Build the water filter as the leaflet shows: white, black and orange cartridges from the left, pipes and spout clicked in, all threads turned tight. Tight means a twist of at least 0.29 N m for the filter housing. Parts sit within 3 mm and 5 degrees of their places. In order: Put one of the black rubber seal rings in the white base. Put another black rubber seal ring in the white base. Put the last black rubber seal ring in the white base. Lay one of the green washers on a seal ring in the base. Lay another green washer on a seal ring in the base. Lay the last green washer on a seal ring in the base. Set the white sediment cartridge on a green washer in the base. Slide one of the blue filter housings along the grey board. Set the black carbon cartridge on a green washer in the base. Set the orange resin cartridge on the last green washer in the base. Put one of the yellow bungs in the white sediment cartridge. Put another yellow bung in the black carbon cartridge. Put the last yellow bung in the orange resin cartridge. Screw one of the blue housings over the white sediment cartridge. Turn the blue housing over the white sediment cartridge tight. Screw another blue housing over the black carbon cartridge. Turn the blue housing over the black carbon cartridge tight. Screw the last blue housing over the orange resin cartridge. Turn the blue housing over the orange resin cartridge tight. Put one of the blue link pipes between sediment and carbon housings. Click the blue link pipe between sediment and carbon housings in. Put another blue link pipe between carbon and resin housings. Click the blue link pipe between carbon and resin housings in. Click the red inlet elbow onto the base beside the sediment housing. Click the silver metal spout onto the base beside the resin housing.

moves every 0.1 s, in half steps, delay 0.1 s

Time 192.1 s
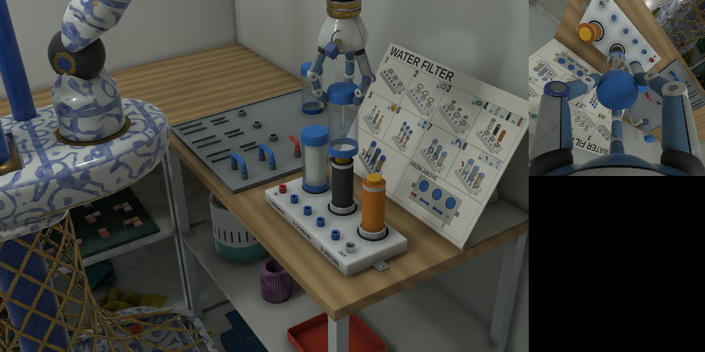C531 R529623522500600499435501576053t500466646i530517647m470518647e452546544

R500530500
R501540499
R500544500
R500556500
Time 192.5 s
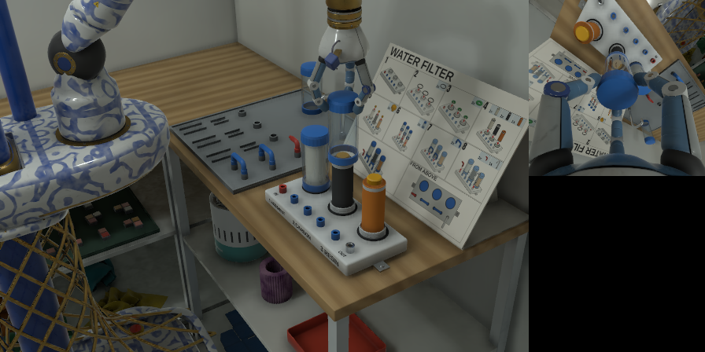C531 R529628522500600501435499576053t500466646i530517647m470518647e453547543

R499568499
R499572499
R500564500e520518504
R499548501
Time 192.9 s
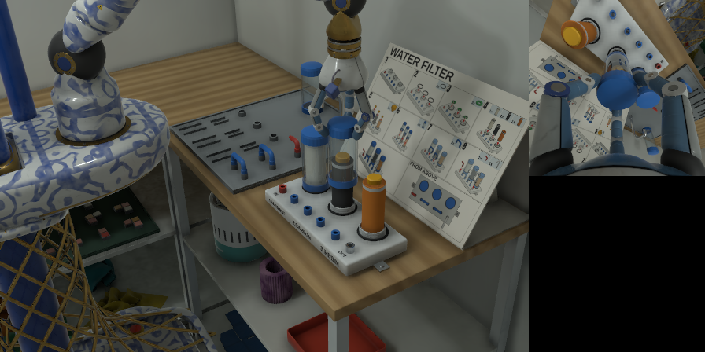C531 R529642521500600501434499576053t500466646i530517647m470518647e457551542

R499530501
R500514500
hold
Ri479489492
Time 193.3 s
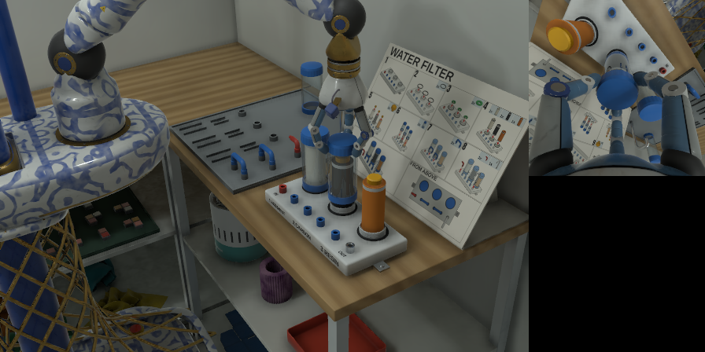C531 R529650521500600501434499576053t500466646i530517647m470518647e459553543

hold
hold
R500508500
R499516501
R500518503
